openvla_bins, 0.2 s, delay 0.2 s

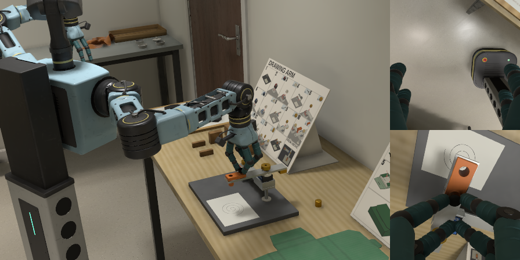R 142 100 1453, 14 88 45, -64 -26 72, 10, tips 18 -13 130, 19 13 131, -19 6 128, -19 -6 128. L -483 -296 2102, 8 91 40, 76 21 -61, 112, tips 19 66 131, 19 -66 131, -19 -66 131, -19 66 131. Base. Camera 830, -8 -91 -40

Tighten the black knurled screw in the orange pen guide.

128 130 123 134 203 161 0 128 128 128 128 128 128 128 128 128 128 128 128 128 128 128 128 128 128 255 128 128 128 128 128 128 128 128 128 128 128 128 128 128 128
